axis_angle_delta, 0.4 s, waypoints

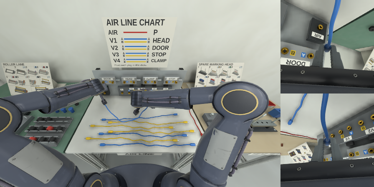R 487 -89 166, 59 -42 -69, 64 76 8, 14. L 570 290 183, 66 32 -68, -48 88 -5, 14. Base. Camera 56 0 626, 74 -1 -67, -1 -100 0

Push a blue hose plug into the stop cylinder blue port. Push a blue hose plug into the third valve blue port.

right position: 1.3 3.6 2.2; rotation: 0.07 -0.07 1.00 17.6; gripper: 0.0
left position: 0.9 0.3 2.9; rotation: -0.08 -0.06 -1.00 13.7; gripper: 0.0
base: 0.0 0.0 0.0
